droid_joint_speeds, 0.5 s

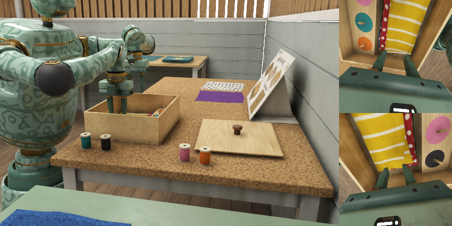R joints 99 31 -82 118 128 -120 38, 438 -93 881, 0 0 -100, 100 0 0, 38. L joints 104 30 -78 117 139 -125 41, 439 91 933, 1 0 -100, -100 1 -1, 48. Torso joints 204. Base. Camera 872 -1071 1202, -23 93 -29, 97 24 0

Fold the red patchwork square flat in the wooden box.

[-0.04, -0.02, 0.03, -0.16, -0.04, -0.02, -0.14, 0.64, 0.03, -0.03, 0.02, -0.18, 0.04, -0.06, -0.11, 0.57, -0.001, 0.000, 0.000, 0.000]
